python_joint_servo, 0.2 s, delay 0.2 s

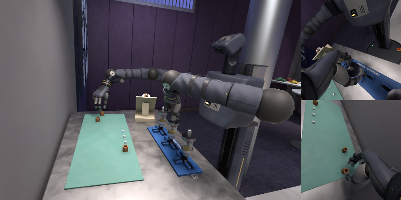R joints 94 46 -97 59 117 -58 -39, 684 -317 916, 0 0 -100, 71 70 0, 31, tips 15 24 124, 24 70 125, 6 69 126, -10 40 66, -22 39 60. L joints 105 44 -95 105 136 -78 -68, 410 107 987, 0 0 -100, 58 81 0, 58, tips 15 -10 124, 24 -82 125, 6 -83 125, -10 -39 63, -21 -40 57. Torso joints 600. Base. Camera 777 749 1281, -35 -90 -27, -94 34 8
right.servo_j([1.648, 0.802, -1.687, 1.024, 2.035, -1.017, -0.677])
right.gripper.move(0.031)
right.move_thumb(0.015, 0.024, 0.124)
right.move_index(0.024, 0.070, 0.125)
right.move_middle(0.006, 0.069, 0.126)
right.move_ring(-0.010, 0.040, 0.066)
right.move_little(-0.022, 0.039, 0.060)
left.servo_j([1.837, 0.774, -1.660, 1.830, 2.368, -1.355, -1.188])
left.gripper.move(0.058)
left.move_thumb(0.015, -0.010, 0.124)
left.move_index(0.024, -0.082, 0.125)
left.move_middle(0.006, -0.083, 0.125)
left.move_ring(-0.010, -0.039, 0.063)
left.move_little(-0.021, -0.040, 0.057)
torso.move(0.600)
base.move(0.000, 0.000, 0.000)

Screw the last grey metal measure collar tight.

right.servo_j([1.646, 0.803, -1.687, 1.024, 2.035, -1.015, -0.679])
right.move_index(0.024, 0.069, 0.125)
right.move_ring(-0.010, 0.040, 0.067)
right.move_little(-0.022, 0.040, 0.060)
left.servo_j([2.064, 0.958, -1.870, 2.139, 2.041, -0.893, -0.295])
left.gripper.move(0.057)
left.move_index(0.024, -0.083, 0.125)
left.move_ring(-0.010, -0.040, 0.065)
left.move_little(-0.021, -0.039, 0.059)
torso.move(0.601)
